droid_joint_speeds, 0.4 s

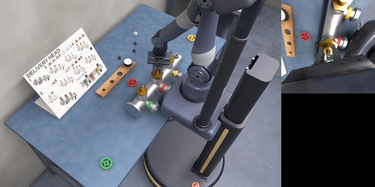R joints -6 13 132 0 35 63, 282 22 979, 0 0 -100, -85 -53 0, 26. Torso joints 578. Base. Camera -166 812 2026, 33 -48 -81, -81 -59 2

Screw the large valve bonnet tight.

[0.00, 0.00, 0.00, 0.00, 0.00, 1.96, 1.00, 0.000, 0.000, 0.000, 0.000]
